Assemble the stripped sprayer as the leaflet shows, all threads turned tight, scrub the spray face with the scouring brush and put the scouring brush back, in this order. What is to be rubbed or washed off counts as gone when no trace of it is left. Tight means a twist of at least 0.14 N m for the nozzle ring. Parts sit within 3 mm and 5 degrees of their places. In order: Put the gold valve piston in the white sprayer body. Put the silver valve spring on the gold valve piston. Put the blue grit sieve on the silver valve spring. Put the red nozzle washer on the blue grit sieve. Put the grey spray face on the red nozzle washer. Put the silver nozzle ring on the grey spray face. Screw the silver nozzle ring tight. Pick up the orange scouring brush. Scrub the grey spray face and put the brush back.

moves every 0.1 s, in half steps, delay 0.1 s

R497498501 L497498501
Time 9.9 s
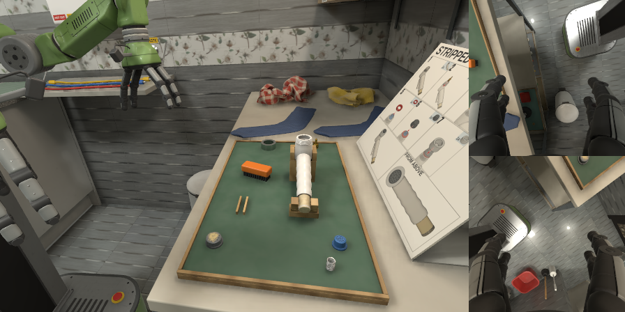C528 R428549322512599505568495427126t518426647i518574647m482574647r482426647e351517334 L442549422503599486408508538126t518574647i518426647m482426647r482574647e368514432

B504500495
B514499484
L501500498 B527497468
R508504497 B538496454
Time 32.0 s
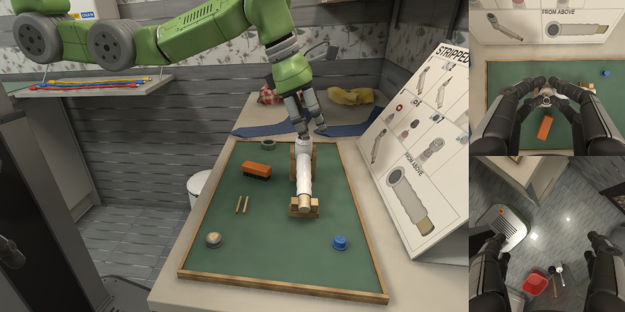C528 R438556285513599501544495410126t518426647i518574647m482574647r482426647e367521320 L537554379537592491477500403004t518510646i518490647m482489647r482512647e440511403

Lt500508500m500505495r500494494
Lm500504496r500496495
Lm500503498r500497497
Lm500502499r500498498
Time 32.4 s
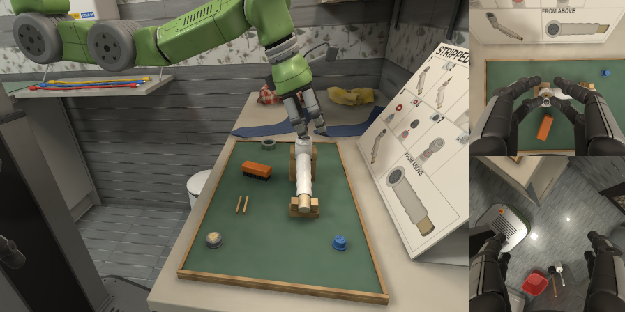C528 R438556285513599501544495410126t518426647i518574647m482574647r482426647e367521320 L537555379537592491477500403020t518518646i518482647m482488644r482512644e440511403

Lm500501499r500499499
Lm500500501r500499500
Lm500499501r500500501
Lm500498501r500501501
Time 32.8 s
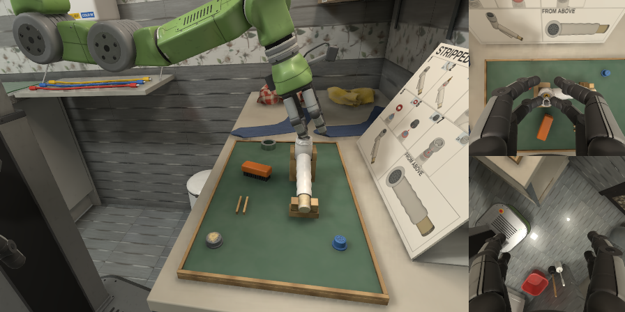C528 R438556285513599501544495410126t518426647i518574647m482574647r482426647e367521320 L537555379537592491477500403021t518518646i518481647m482487644r482513643e440511403

Lm500498501r500502502
Lm500497502r500504502
Lm500496502r500504502
Lr500503501
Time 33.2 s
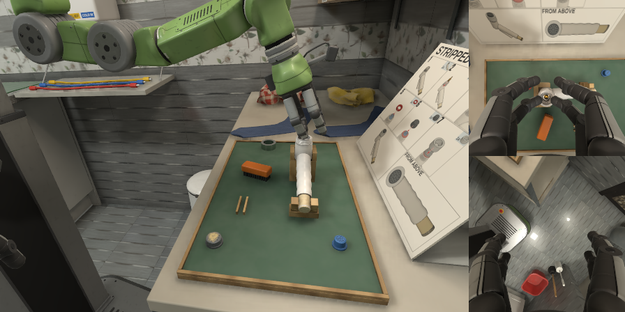C528 R438556285513599501544495410126t518426647i518574647m482574647r482426647e367521320 L537555379537592491477500403021t518518646i518481647m482484646r482515645e440511403

hold
hold
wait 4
L499488484500504500500t500504500i500496500m500496500r500505500
L502482465500506500500
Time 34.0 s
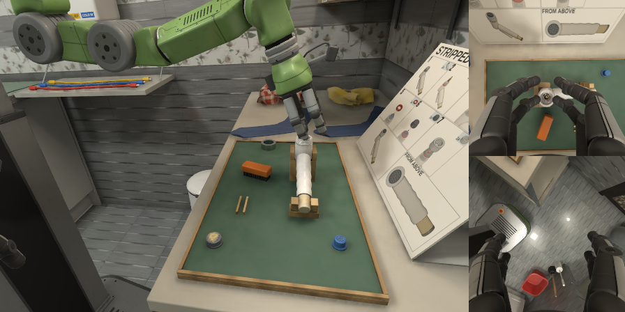C528 R438556285513599501544495410126t518426647i518574647m482574647r482426647e367521320 L537555378537592491476500403021t518519646i518481647m482482647r482518646e440511403

L503490439500510500500
L504508419500514500500
L505520409500516500500
L507528410500518500500e525490463
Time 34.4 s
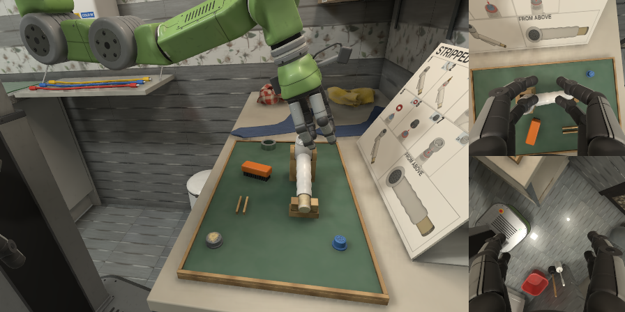C528 R438556286513599501544495410126t518426647i518574647m482574647r482426647e367521320 L538555364536593488468500405029t518522646i518478647m482478647r482523646e443509399

L507534410500518500500
L506536411498518499500
L503540412498518499500
L504540415498518499500
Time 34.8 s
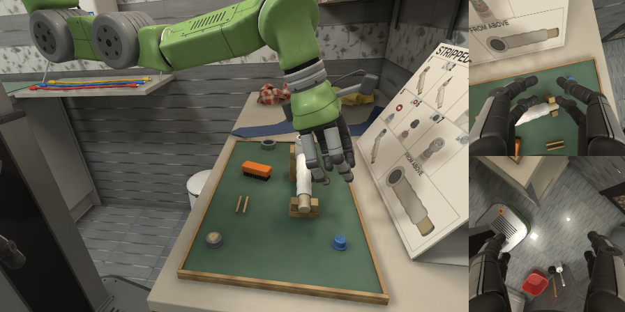C528 R438556285513599501544495410126t518426647i518574647m482574647r482426647e367521320 L540562345534593484456501410029t518522646i518478647m482478647r482523646e449508391

L504542424498516499500
L504540437496510498500
L503536457499506497500
L499530475499502497500
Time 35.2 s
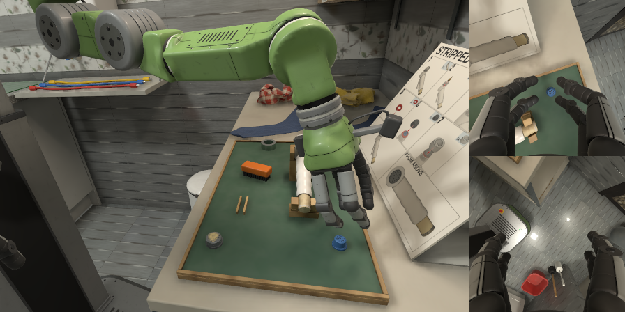C528 R438556285513599501544495410126t518426647i518574647m482574647r482426647e367521320 L541571330532593481448500414029t518522646i518478647m482478647r482523646e454507383

L497516492
L498506499498500499500
L499498502
hold
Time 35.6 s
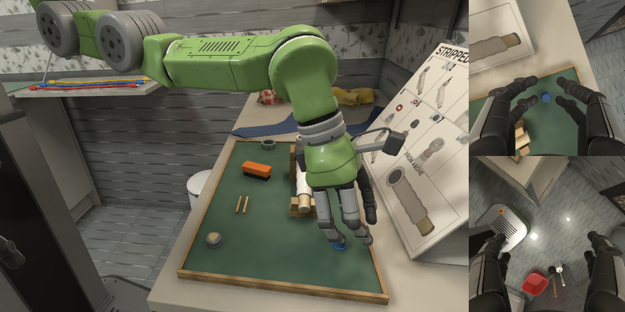C528 R438556285513599501544495410126t518426647i518574647m482574647r482426647e367521320 L541574327533592480448500415029t518522646i518478647m482478647r482523646e455508380

hold
hold
L496510503
L495522506
L495528506
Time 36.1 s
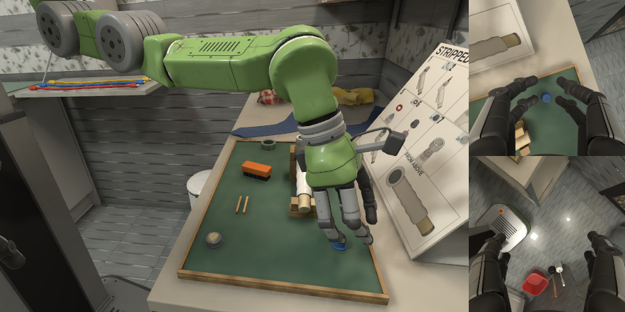C528 R438556285513599501544496410126t518426647i518574647m482574647r482426647e367521320 L541575327533592480448500415029t518522646i518478647m482478647r482523646e455508381

L496524503
L499516502
L497510501
L499504502
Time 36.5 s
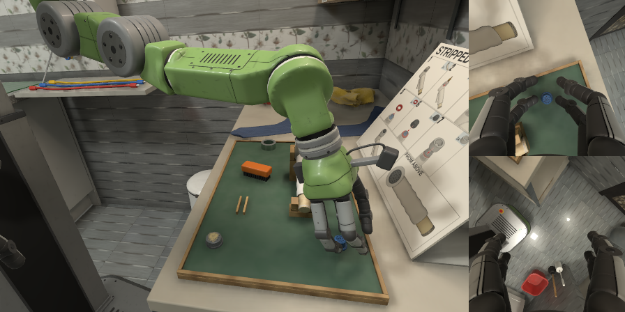C528 R438556285513599501544495410126t518426647i518574647m482574647r482426647e367521320 L540580328533592480448500415029t518522646i518478647m482478647r482523646e455510381

hold
hold
L497498501t500498500i500504500m500503500r500498500
Lt500496500i500506500m500505500r500492500
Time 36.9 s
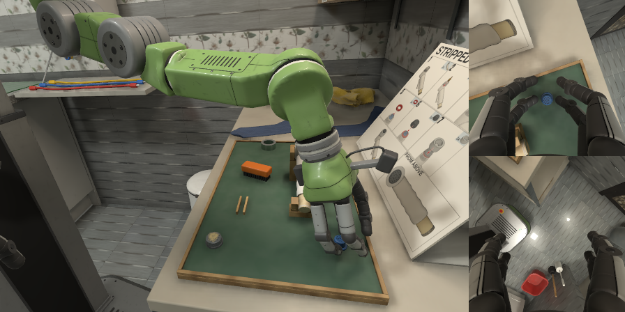C528 R438556285513599501544495410126t518426647i518574647m482574647r482426647e367521320 L540581328533592480448500415029t518522646i518478647m482478647r482523646e455510381

Lt500496500m500505500r500490500
Lt500496500i500506500m500506500r500495500
Lt500496500i500505500m500505500r500496500
Lt500496500m500501500
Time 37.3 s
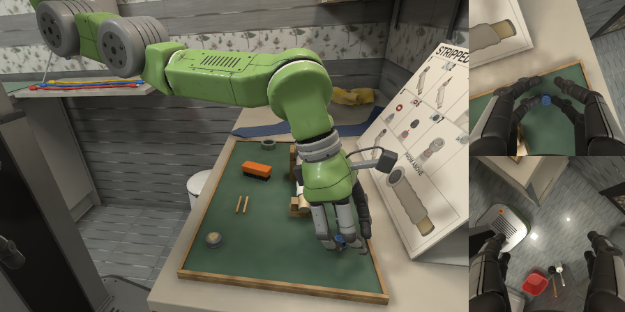C528 R438556285513599501544496410126t518426647i518574647m482574647r482426647e367521320 L540581328533592480448500415017t518517646i518484647m482483647r482515647e455510381

Lt500499500i500503499m500503499r500498499
Lt500497499i500507497m500508497r500493497
Lt500497498i500508496m500510496r500491496
Li500506497
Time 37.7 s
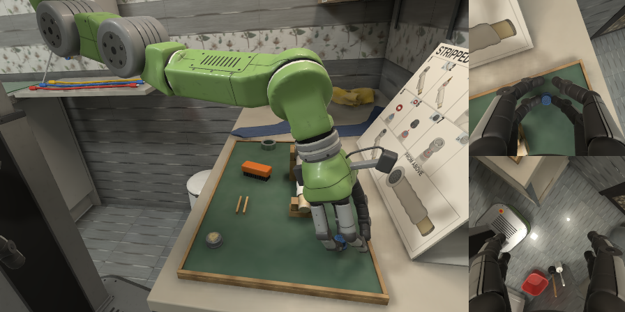C528 R438556285513599501544496410126t518426647i518574647m482574647r482426647e367521320 L540581328533592480448500415008t518514646i518490645m482484647r482515646e455510381

Lr500492497
hold
hold
L498476504
L496452512500498500500
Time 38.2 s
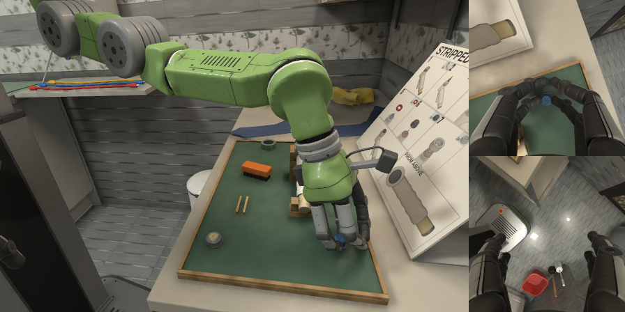C528 R438556285513599501544496410126t518426647i518574647m482574647r482426647e367521320 L540581328533592480448500415002t518512644i518494643m482485646r482514646e455510381

L497432534500492500500
L494426557500484500500
L494428575500482500500
L492436585500482500500
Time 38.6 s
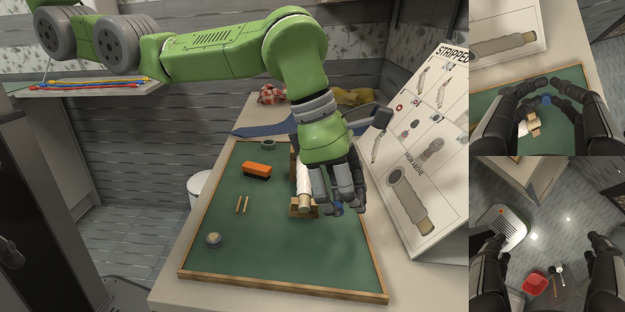C528 R438556285513599501544496410126t518426647i518574647m482574647r482426647e367521320 L540567336535592482454500411002t518512644i518494643m482485646r482514646e451509385

L492446594502482501500
L492454598501482503500
L493460601501482503500e481492539
L493464601502482501500
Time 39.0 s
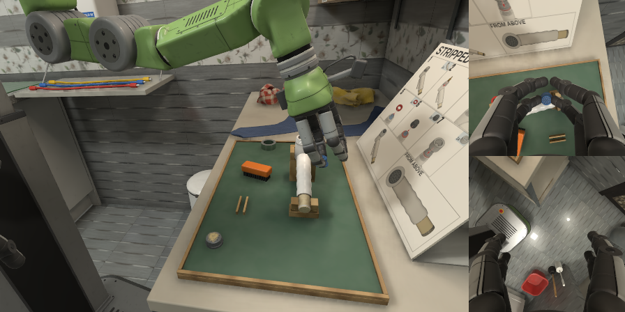C528 R438556285513599501544496410126t518426647i518574647m482574647r482426647e367521320 L538556356536592486466499406002t518512644i518494643m482485646r482514646e446509393

L493470597502484501500
L493482588502486501500
L494496566
L497508543
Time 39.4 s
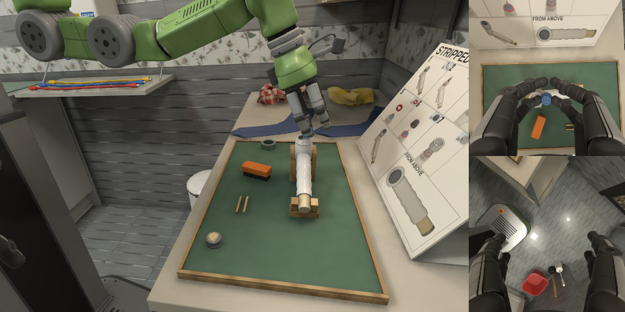C528 R438556285513599501544495410126t518426647i518574647m482574647r482426647e367520320 L537551375537592491476500403002t518512644i518494643m482485646r482514646e441509401

L497508521
L498502508
hold
hold
hold
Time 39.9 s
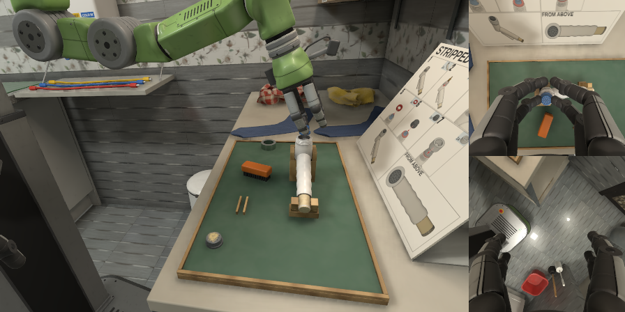C528 R438556285513599501544495410126t518426647i518574647m482574647r482426647e367520320 L537552379537592491476500403002t518512644i518494643m482485646r482514646e440509403

L498502499
L498506499
L497506501
L497506501
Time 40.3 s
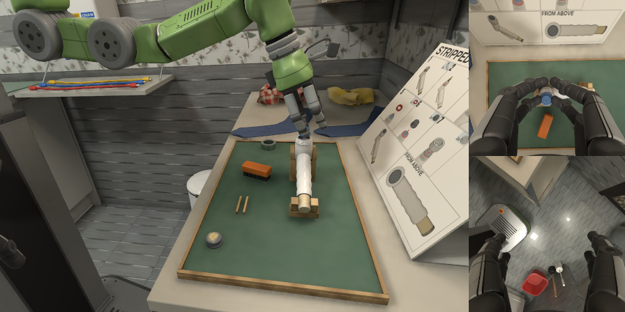C528 R438556286513599501544495410126t518426647i518574647m482574647r482426647e367520320 L537553379537592491476501403002t518512644i518494643m482485646r482514646e440510403

L497506501
L498506499
L498504499
L497502501
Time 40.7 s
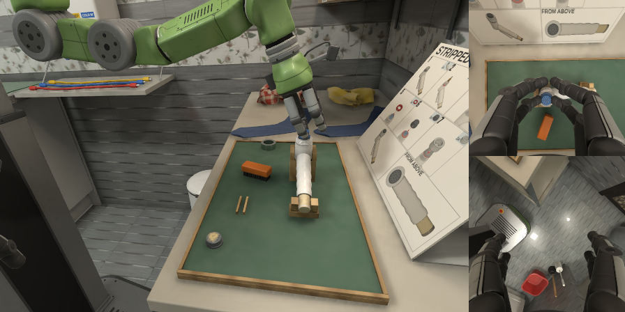C528 R438556285513599501544495410126t518426647i518574647m482574647r482426647e367520320 L537555379537592491476501403002t518512644i518494643m482485646r482514646e440510403

L497500501
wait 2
Lt500501501i500498501m500507498r500493498
Lt500504501i500493502m500502499r500499499
Lt500508502i500487503m500496500r500505500
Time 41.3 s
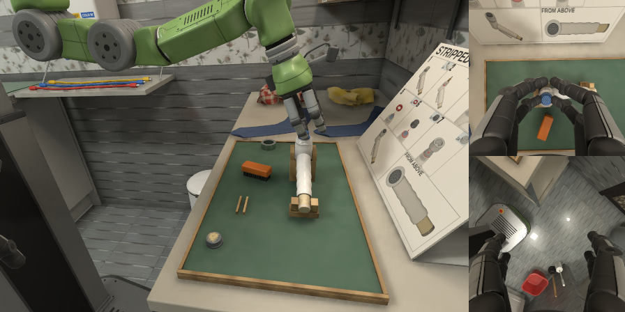C528 R438556285513599501544495410126t518426647i518574647m482574647r482426647e367520320 L537555379537592491476500403002t518512645i518494643m482485646r482514646e440511403

Lt500508501i500486502m500494500r500507500
Lt500506501i500490502m500493500r500507501
Lm500496500r500504500
Lr500501500
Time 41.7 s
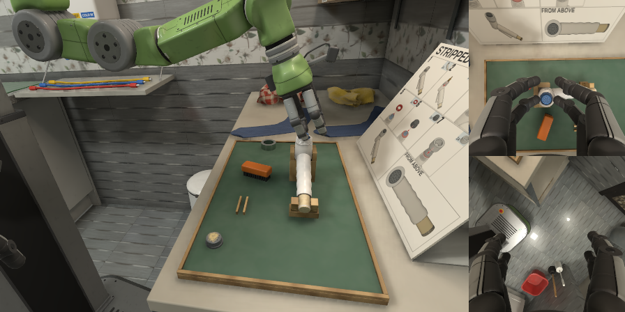C528 R438556285513599501544495410126t518426647i518574647m482574647r482426647e367520320 L537555379537592491476500403024t518521646i518480646m482480646r482520646e440511403

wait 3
L497488501
L497480501
L497482501
hold
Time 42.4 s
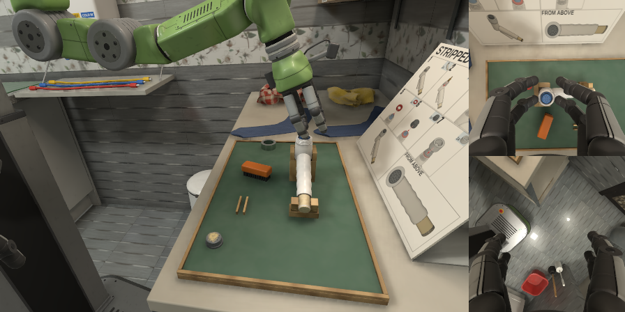C528 R438556285513599501544495410126t518426647i518574647m482574647r482426647e367520320 L537553379537592491476500403027t518521646i518479647m482478646r482522646e440510403

L500498500
hold
hold
Lt500508502i500492502m500493502r500507502
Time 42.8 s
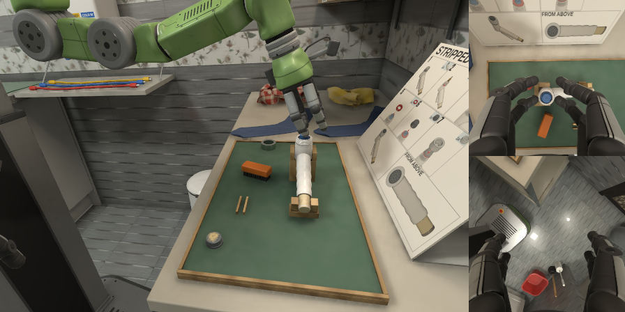C528 R438556285513599501544495410126t518426647i518574647m482574647r482426647e367520320 L537552379537592491476500403027t518521646i518479647m482478646r482522646e440509403

L497498501t500524505i500475504m500476505r500524505
Lt500539503i500459502m500460503r500540503
Lt500539499i500457498m500457498r500543498
Lt500529495i500469495m500469495r500531495
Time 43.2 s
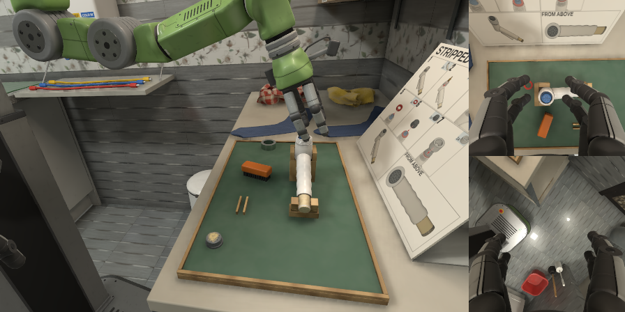C528 R438556285513599501544495410126t518426647i518574647m482574647r482426647e367520320 L537552379537592491476500403072t518545651i518457651m482457651r482543651e440510403

hold
Lt500507498i500494498
hold
hold
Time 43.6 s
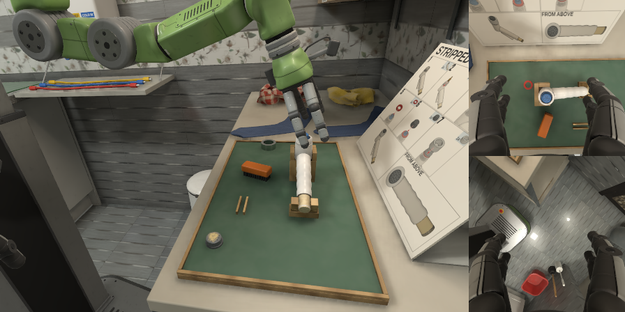C528 R438556285513599501544495410126t518426647i518574647m482574647r482426647e367520320 L537552379537592491476500403126t518573647i518426647m482427647r482573647e440510403

L501498507497496501500t500490500i500505500m500504500r500495500
L504502515496490505500t500487500i500511500m500510500r500490500
L507512521493476510500t500489500i500512500m500512500r500488500
L508524524492464516500t500492500i500511500m500511500r500489500
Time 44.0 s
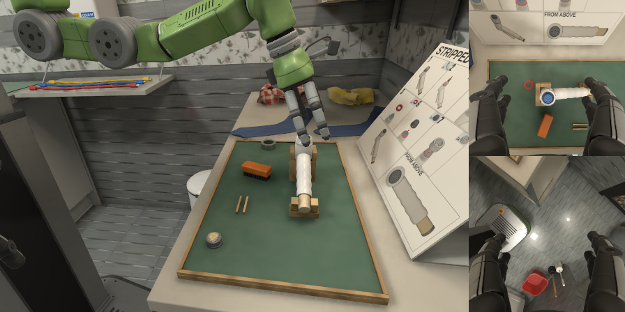C528 R438556285513599501544495410126t518426647i518574647m482574647r482426647e367520320 L538553380536593491479499402119t518566647i518431647m482431647r482568647e441509403

L509528527490458520500t500494500i500511500m500511500r500489500
L511532528490456520500i500512500m500511500r500489500
L509534527491454518500t500495500i500511500m500511500r500489500
L508532524493452519500t500494499i500512498m500511499r500489498
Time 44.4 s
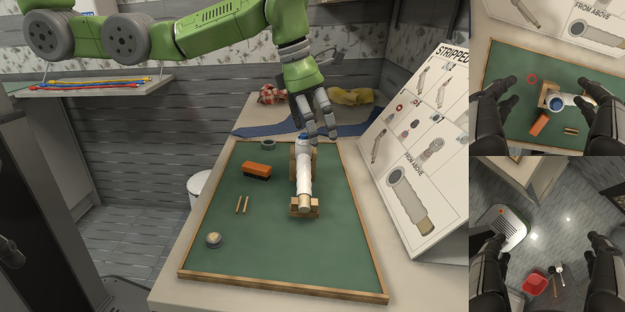C528 R438556285513599501544495410126t518426647i518574647m482574647r482426647e367520320 L540559385526596494509491401095t518557647i518446647m482445647r482554647e448508404

L508532524496452518500t500493500i500512494m500511495r500488494
L510534525496454518500t500492500i500512489m500512490r500488489
L508536524498454517500t500491498i500512486m500513485r500487486
L509534522500452518500t500491495i500511490m500511489r500489490
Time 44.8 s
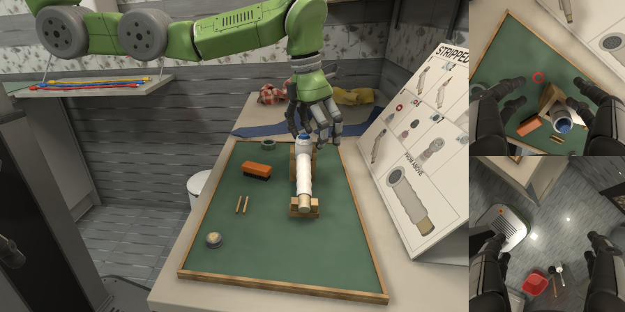C528 R438556286513599501544495410126t518426647i518574647m482574647r482426647e367520320 L542567391514599496543491410071t518549647i518462641m482460642r482539641e457507404

L507536521501452516500t500491491i500505494m500509493r500495494
L505534521502456514500t500491488i500502498m500503498r500498498
L504532515502470510500t500489488i500503499m500503499r500497499
L503526513500484504500t500491493
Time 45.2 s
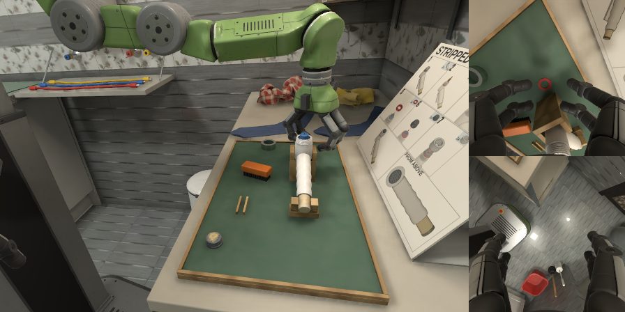C528 R438556286513599501544495410126t518426647i518574647m482574647r482426647e367520320 L543575395502600500572499430049t518536638i518471631m482472631r482529631e466504405

L501522507t500497501m500503499
L500516504t500503505i500506498m500506498r500494498
L497510501t500504500i500500501m500500501r500499500
Lt500498497i500499501m500498501r500501501
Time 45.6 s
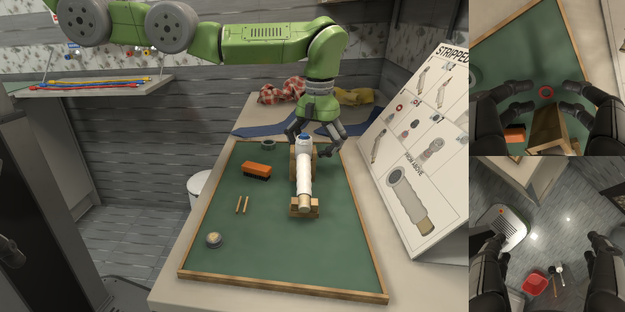C528 R438556286513599501544495410126t518426647i518574647m482574647r482426647e367520320 L544580397499600500576500436040t518530634i518475630m482475630r482526630e469504405

Lm500497501
Lt500497498
Lt500497499
hold
hold
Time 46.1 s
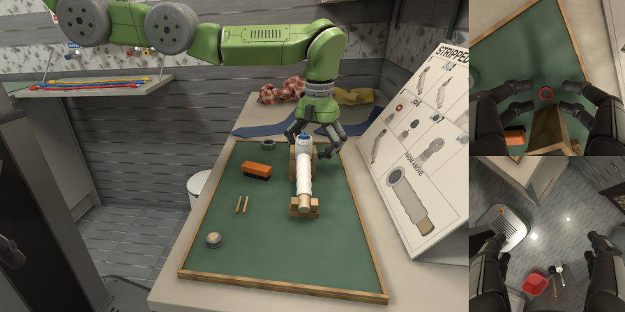C528 R438556286513599501544495410126t518426647i518574647m482574647r482426647e367520320 L544580397500600500576500435038t518527631i518474631m482474631r482526631e468505405

L496510500
L496520500
L496522500
L497518501
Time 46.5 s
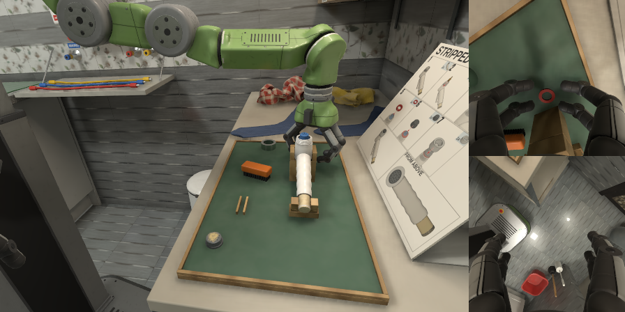C528 R438556286513599501544495410126t518426647i518574647m482574647r482426647e367520320 L544583397500600500576500435037t518526631i518474631m482474631r482526631e468506405

L498518499
L498516499
L497512501
L497508501
